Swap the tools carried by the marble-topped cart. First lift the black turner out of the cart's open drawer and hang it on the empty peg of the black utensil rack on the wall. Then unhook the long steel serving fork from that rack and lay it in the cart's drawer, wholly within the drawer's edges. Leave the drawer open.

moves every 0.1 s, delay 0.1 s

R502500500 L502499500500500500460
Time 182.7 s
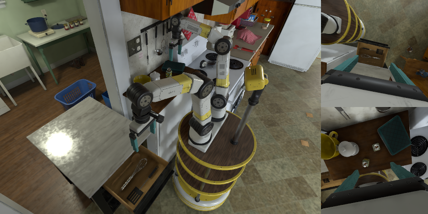C544 R527665567500600500559500581110e601623528 L479665374500600500441500419110e545625424

R509500499 L500507500500497500460
R519501497 L497520499500492500460
R530502496 L494532499500488500500
R538503495 L493541501499485500460
R543504495 L494546504499483499460
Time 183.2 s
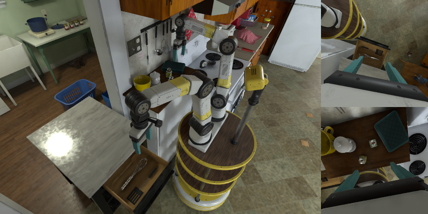C544 R536666566500600500559500581110e608622525 L477676373501600500452501412069e546625424

R546505495 L494547507499482500473
R548505497 L495548509500482500500
R548506499 L497548511500482500500
R547507500 L498549513499482500500
R547508502 L500548515499482500500
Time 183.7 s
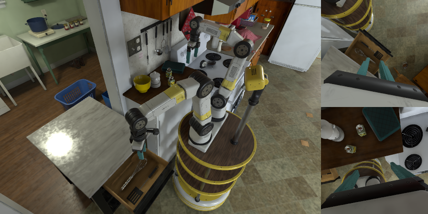C544 R561670564500600500559500581110e629623515 L473704378502600500485500401035e546624425

R547509505 L501548517499482500500
R546510506 L503548517499482501500
R546511508 L504547518499482501500
R546512510 L504546519499482500500
R544513512 L504545519499482500500
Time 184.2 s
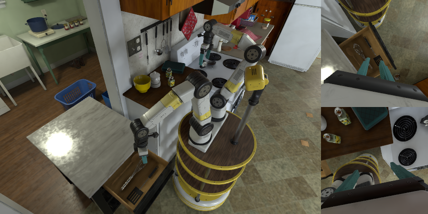C544 R587676567500600500559500581110e644626505 L474731388503600499520498402035e543625425

R543513515 L505544518499482501500
R543514516 L506543516499482501500
R542515517 L506542515499482500500
R541515518 L506540513499482500500
R541515519 L506539511499482501500
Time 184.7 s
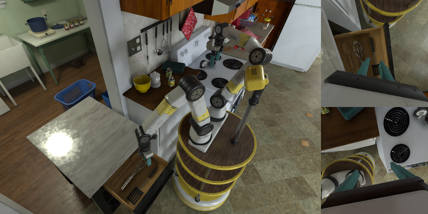C544 R610684576500600499559501581110e651629500 L477756397504600498553496415035e535628423

R541516520e507503503 L506538509499482501500e479510492
R541516520 L505536507498482500500e477512492
R540515519 L504537503499484500500
R539515519 L503539501499487500500
R536514517 L503541499499491500500
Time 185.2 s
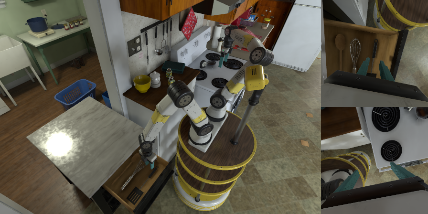C544 R632693586500600499559501581110e654631502 L479777400505600497577494437035e522634419

R533512515 L503542499
R527510513 L504538498
R520507510 L503530498
R513504506 L502518499
L501507499
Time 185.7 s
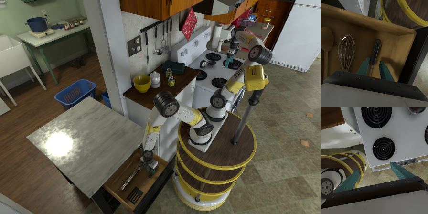C544 R646698593500600499559501581110e653630506 L480797400506600496580493441035e505646415

R502500500
hold
R501500500
hold
hold
L501499500
R502500499
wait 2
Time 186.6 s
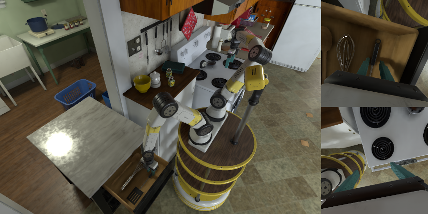C544 R647699594500600500559500581110e653630506 L480798400505600496580493441035e504647414

L501500499
L500506499
L500513499
L500515499
L500514500
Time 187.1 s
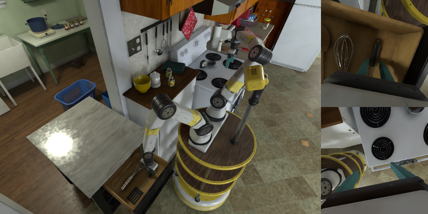C544 R647699593500600500559500581110e653630506 L480802400505600496580493441035e502650414

L500511500
R501500500 L500508500
L500504499
hold
hold
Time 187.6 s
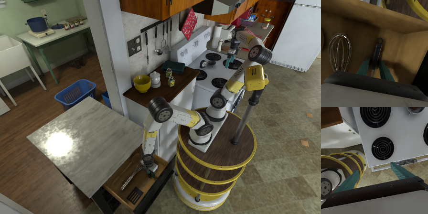C544 R647699594500600500559500581110e653630506 L480807400505600496580493441035e498654413

hold
L501499500500500500465
hold
hold
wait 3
L501495500
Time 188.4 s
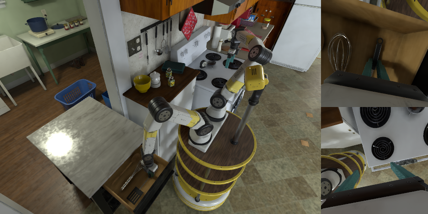C544 R647699594500600500559500581110e653630506 L480806400505600496580493441017e498654413

L500486500
L499475500
L499466501
L499459502
L499453502
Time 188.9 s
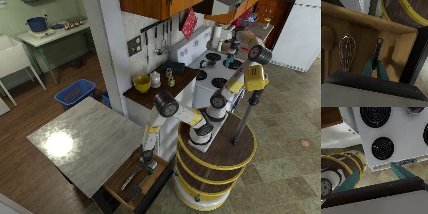C544 R647699594500600500559500581110e653630506 L479794400505600496580493441017e505647415

L499452502
L499456501
L499468500
L500485500
hold
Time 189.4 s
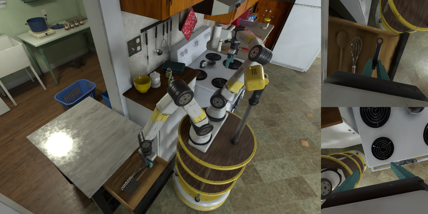C544 R647699594500600500559500581110e653630506 L478773401505600496580493441017e522634421

L500500499
L500500499500500501500
hold
hold
L495488512499495504500
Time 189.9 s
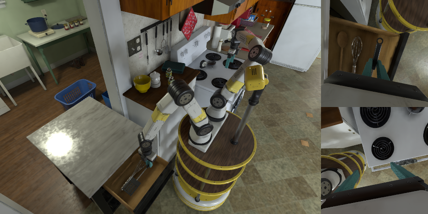C544 R647699594500600500559500581110e653630506 L478773401505600496580494441017e523633421

L488476525499490507500
L485468532499489508500
L484464534501488509500
L484461534502489509500
L485461533503490509500
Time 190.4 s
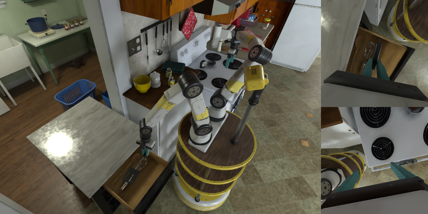C544 R647699594500600500559500581110e653630506 L471758416492600496590505457017e534627428

L485460532505491509500
L485458532506492509500
L485457531507494508500
L486457530507495508500
L486456529508495508500
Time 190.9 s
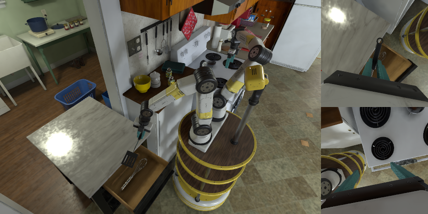C544 R647699594500600500559500581110e653630506 L463735434476597503593524473017e552622431

L487455529509496507500
L488455529510497507500e519499504
L489454528511497508500
L489453528512498508500
L490453529512499507500
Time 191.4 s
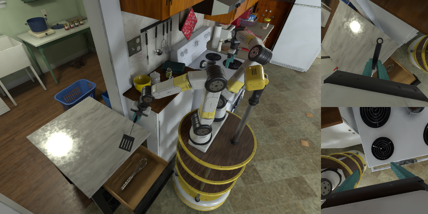C544 R647699594500600500559500581110e653630506 L456710451462591518590540486017e564621432

L491453528512499507500
L492453528513499507500
L493453529514499507500
L494452529514500507500
L496452529514500507500
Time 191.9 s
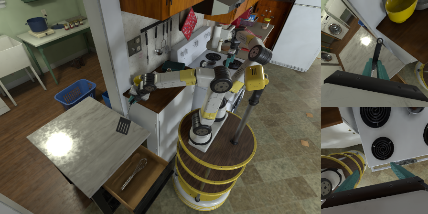C544 R647699594500600500559500581110e653630506 L451684467451578538585553499017e571622431

L497452530515500507500
L498453531516500507500
L499453532516501507500
L501453532516500507500
L503454533517500506500
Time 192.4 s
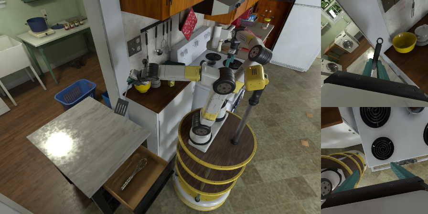C544 R647699594500600500559500581110e653630506 L450658485443558558578561516017e574622428

L505455535518500506500
L507457536518500505500
L510459538517499504500
L512461539517499504500
L515465540518498503500
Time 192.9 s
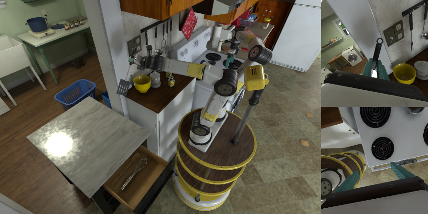C544 R647699594500600500559500581110e653630506 L453634506438531572572558537017e577623426

L517470541517498502500
L520474543516497501500
L522479543516497500500
L524484543515496499500
L525489543514496497500
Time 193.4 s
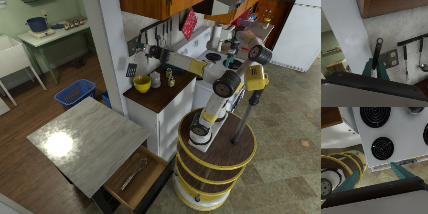C544 R647699594500600500559500581110e653630506 L464620530434507575569544557017e577623424

L527493543513495496500
L529497543512495495500
L529501542510495495500
L529505541509495494500
L529508540509495493500
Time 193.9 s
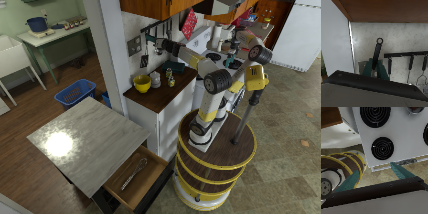C544 R647699594500600500559500581110e653630506 L479619555427498569566524571017e567622427

L529511539509495493500
L527514536508495493500
L525514533506495493500
L521513527505496494500
L517511520504497495500
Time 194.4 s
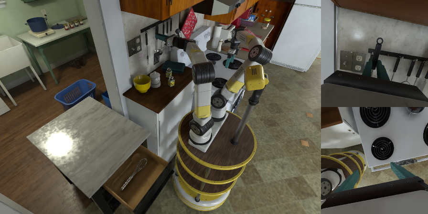C544 R647699594500600500559500581110e653630506 L494627576421501561561504579017e552621444

L510505510502498497500
hold
hold
hold
hold
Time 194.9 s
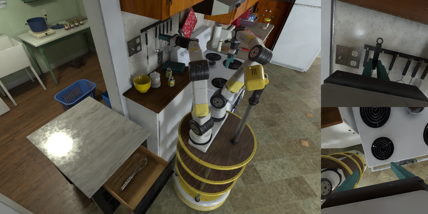C544 R647699594500600500559500581110e653630506 L497629580419502559559500581017e548622452

hold
L500499497
L499499497
hold
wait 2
L497503507
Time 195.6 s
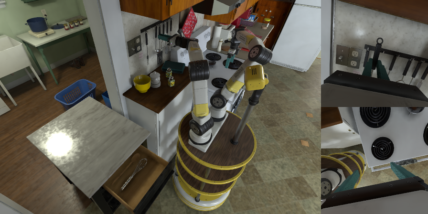C544 R647699594500600500559500581110e653630506 L497629580419502559559500581017e548622452

L494508517501500500500
L490513523501500501500
L489515524
L490514522
L491514518501500500500
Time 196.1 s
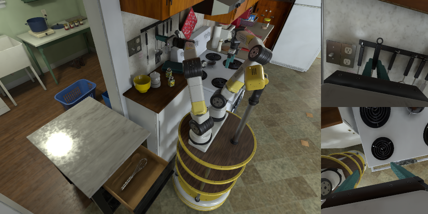C544 R647699594500600500559500581110e653630506 L492635591419501559559500581017e542625462

L492512512
L494509508
L497504503
hold
L501499498
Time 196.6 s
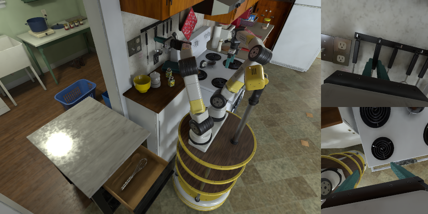C544 R647699594500600500559500581110e653630506 L489640597419501559559499581017e537628470

hold
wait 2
L498499500
L496499503
L494499504
L492499504
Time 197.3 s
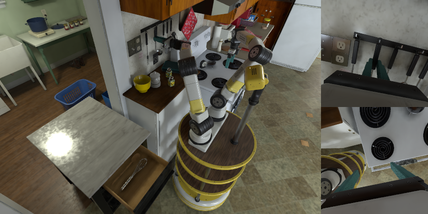C544 R647699594500600500559500581110e653630506 L488640599419501559559499581017e537629471

L492499504
L493499503501500501500
L494501502
L495503501
L497503500
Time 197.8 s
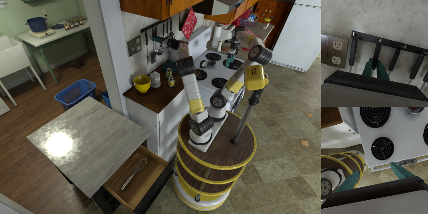C544 R647699594500600500559500581110e653630506 L484641601419500559559499581017e535630474

L499502499
L500501498
hold
L500499498
hold
L500499498500500500518
hold
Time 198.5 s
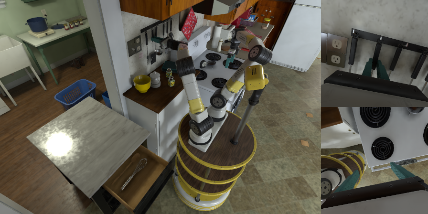C544 R647699594500600500559500581110e653630506 L483642602419500559559499581017e534631474

hold
hold
L502499497
L509499492
L515499485
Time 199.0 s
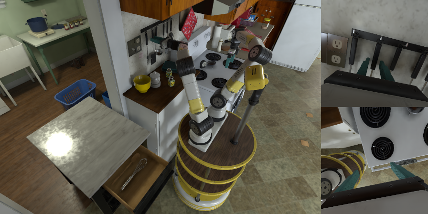C544 R647699594500600500559500581110e653630506 L484642601419500559559499581035e534630474

L512499475
L503499467
L488499464
L475499467499500500500
L470500482
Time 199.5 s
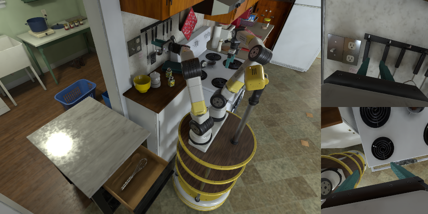C544 R647699594500600500559500581110e653630506 L484642587419500559559500581035e540626461

L472500497
L478499506
L485499506
L493499503
hold
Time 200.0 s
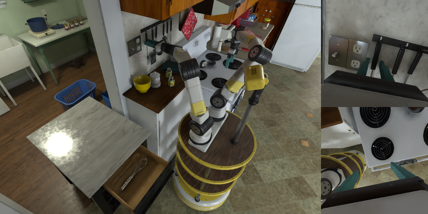C544 R647699594500600500559500581110e653630506 L472642587419501559559500581035e537626460

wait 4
L501499498
hold
L501498498
hold
hold
L501500498500500500465
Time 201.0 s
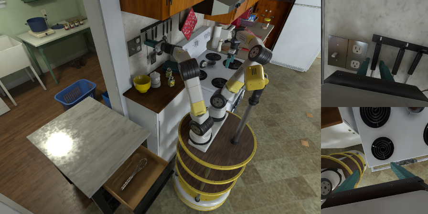C544 R647699594500600500559500581110e653630506 L472642587419500559559500581035e537626460

hold
L500499498
hold
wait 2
L501498498
L501495498
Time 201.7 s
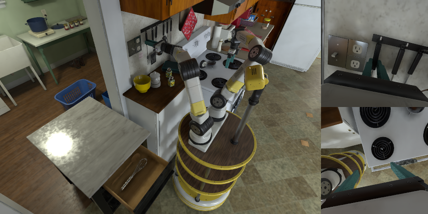C544 R647699594500600500559500581110e653630506 L472642587419501559559500581017e537626460

L502492497
L503494496
L505498495
L507499493
L509498491
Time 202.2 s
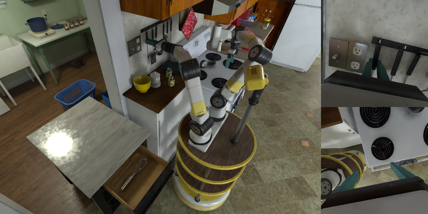C544 R647699594500600500559500581110e653630506 L473640586419501559559500581017e538626459

L512498489
L516497486
L518489482
L519482478
L519477477
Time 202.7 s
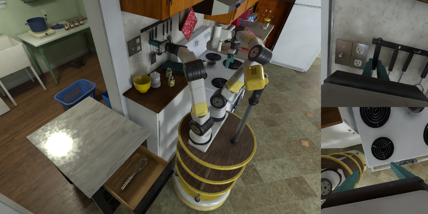C544 R647699594500600500559500581110e653630506 L480638580419500559559500581017e544623453

L517477479
L510485487
hold
L499499498
hold
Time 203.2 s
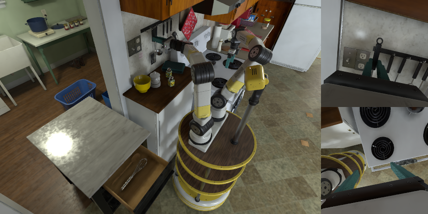C544 R647699594500600500559500581110e653630506 L487630572419501559559500581017e551622445

hold
hold
L493493483496501504500
L484487468492503509500
L480486457489505510500
